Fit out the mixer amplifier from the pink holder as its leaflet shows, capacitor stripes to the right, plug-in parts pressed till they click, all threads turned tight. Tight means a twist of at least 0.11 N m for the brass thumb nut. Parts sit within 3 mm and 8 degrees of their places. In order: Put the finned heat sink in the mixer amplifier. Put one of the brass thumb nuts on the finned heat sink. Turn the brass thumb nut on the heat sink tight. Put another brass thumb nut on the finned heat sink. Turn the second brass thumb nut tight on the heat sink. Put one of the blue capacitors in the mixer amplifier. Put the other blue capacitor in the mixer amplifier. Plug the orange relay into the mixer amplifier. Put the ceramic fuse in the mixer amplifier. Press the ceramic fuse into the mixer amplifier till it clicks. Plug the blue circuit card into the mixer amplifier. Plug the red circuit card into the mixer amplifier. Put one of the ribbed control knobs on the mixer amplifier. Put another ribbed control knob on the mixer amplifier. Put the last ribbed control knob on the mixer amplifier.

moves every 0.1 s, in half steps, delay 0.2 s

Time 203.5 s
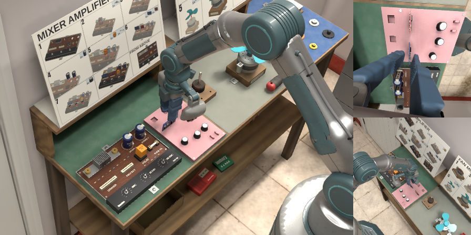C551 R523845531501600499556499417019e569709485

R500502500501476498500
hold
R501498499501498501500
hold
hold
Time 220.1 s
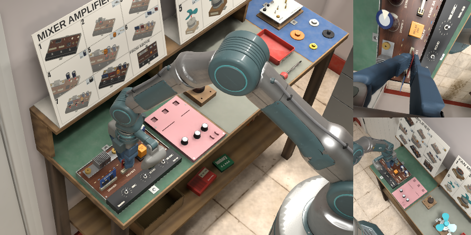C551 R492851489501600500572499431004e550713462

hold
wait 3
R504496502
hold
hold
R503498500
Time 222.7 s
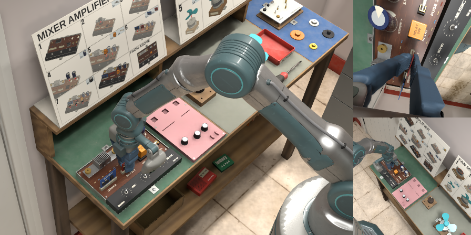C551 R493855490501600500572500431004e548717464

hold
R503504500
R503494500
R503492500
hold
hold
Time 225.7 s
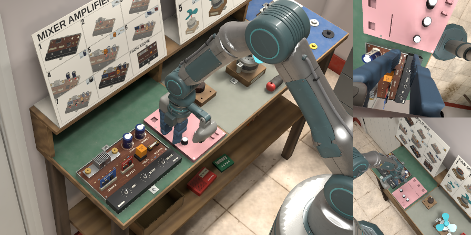C551 R528846511500600500572500431028e569702476

R517518506
R506506503
hold
hold
hold
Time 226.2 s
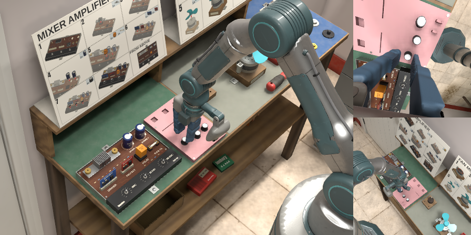C551 R537851516501600500572499431028e572704481

hold
hold
R499498496
hold
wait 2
R503504497
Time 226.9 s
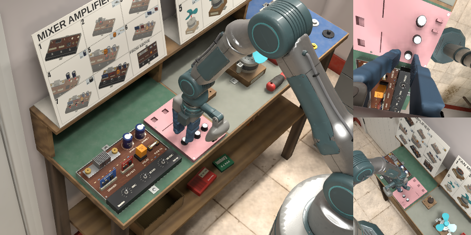C551 R536851516501600500572499431028e571704481

R503512497
R503524497
R500530500
R500526500
R500514500
hold
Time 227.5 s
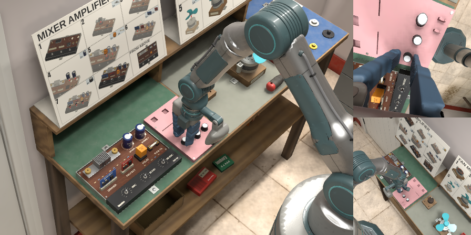C551 R537856516501600500572499431028e569707483

hold
hold
R500498497500502500472
hold
R501498499500500500500
hold
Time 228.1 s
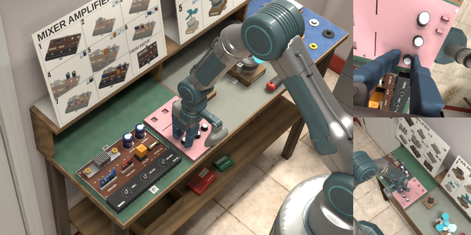C551 R536858516501600500572499431028e569709484

hold
hold
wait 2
R493476490
R484454477
R463444453
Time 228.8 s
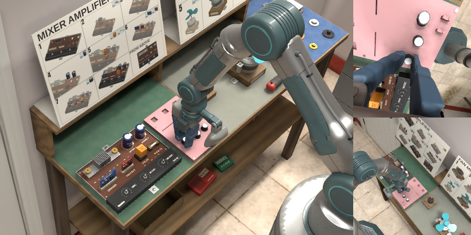C551 R536858516501600500572499431018e569709484

R442454431
R427466415
R423476411
R423482408497500500500
R423488408
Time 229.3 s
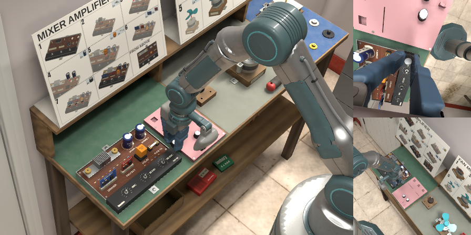C551 R526848504501600500572499431018e566702472

R423494408
R424500409
R427506412
R434510419497500500500
R449516438
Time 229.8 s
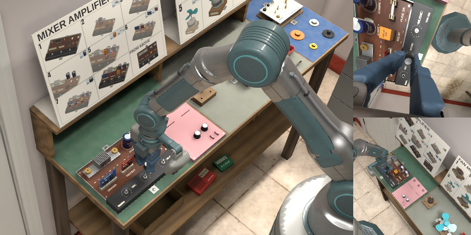C551 R506846481502600500572498431018e557704458

R466518458
R485514481
R496504493
hold
hold
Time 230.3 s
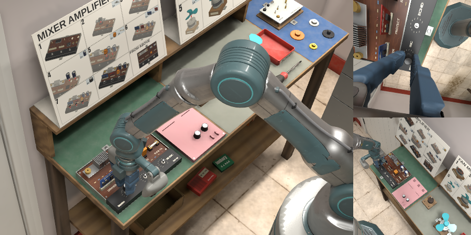C551 R494850467503600499572497431018e549709451

hold
hold
R504498504
hold
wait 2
R501500499
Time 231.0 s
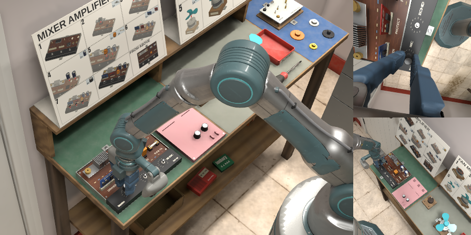C551 R494850468502600499572497431018e549709451

R501504499
R501508499
R503510500
R503508500
R503506500
hold
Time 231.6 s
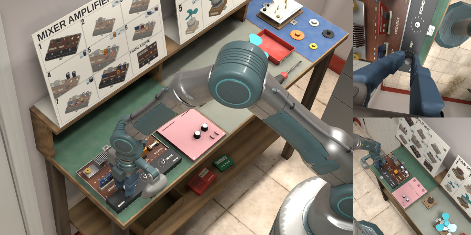C551 R494852467502600499572497431018e548711451

R503500500
hold
hold
R503506500
R503514500
R503516500
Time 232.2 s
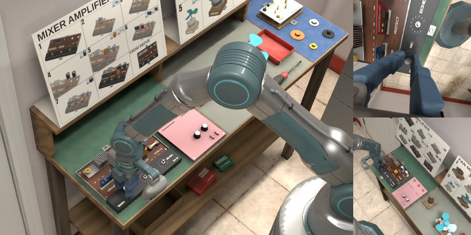C551 R494853467502600499572497431018e547711451

R501514501
R501516501
hold
hold
R503504500
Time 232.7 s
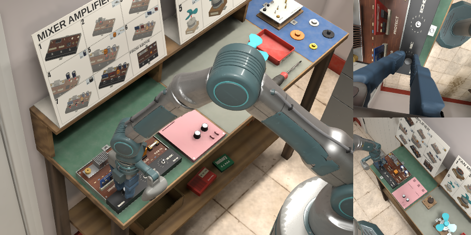C551 R494854467502600499572498431018e547713452

R503494500
R503490500
hold
hold
R503490500501500501510
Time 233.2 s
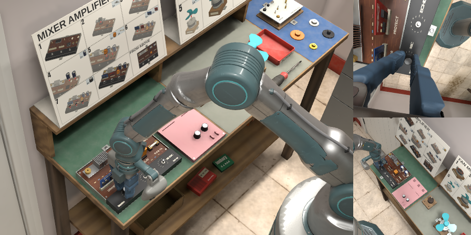C551 R494854467503600498572497431018e547712452

hold
hold
hold
hold
hold
hold
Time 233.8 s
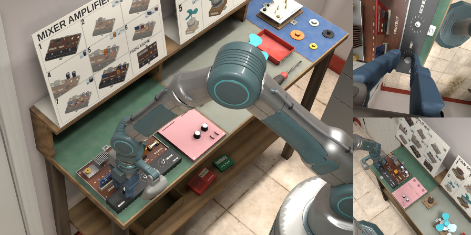C551 R494853467502600499572498431028e548711451

R503494500
R504474502
R510456507
R533454532
R557468556
R573484574
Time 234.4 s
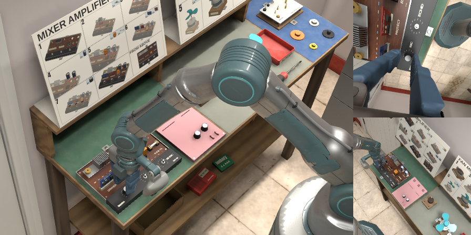C551 R495848468502600499572498431028e550709451

R576490579
R577494578
R576496579
R577498578503500500500
R579498580
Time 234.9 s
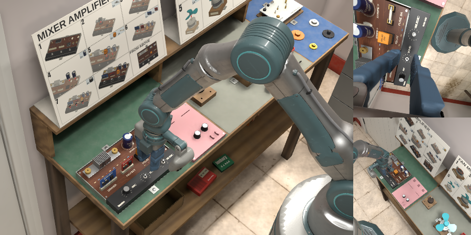C551 R512845487502600498572498431028e560702461

R576498580
R576498580
R576502580
R576504577
R572510572503500500500
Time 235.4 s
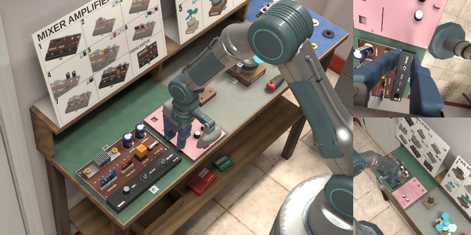C551 R531845507501600499572498431028e570700472

R562514565
R543522545
R523528525
R510520507
hold
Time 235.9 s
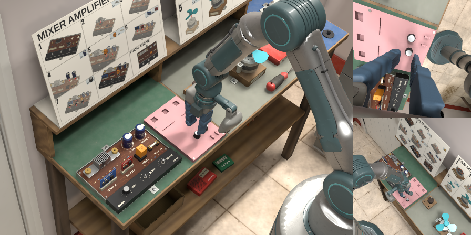C551 R546849522501600499572499431028e578702484

hold
R502498496
hold
R500502497
R500508497
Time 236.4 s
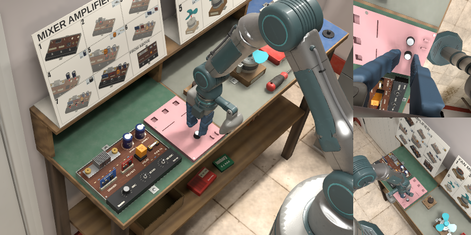C551 R547851523501600500572499431028e577703485

R500518497
R501530499
R500530500
R500520500
R499508499
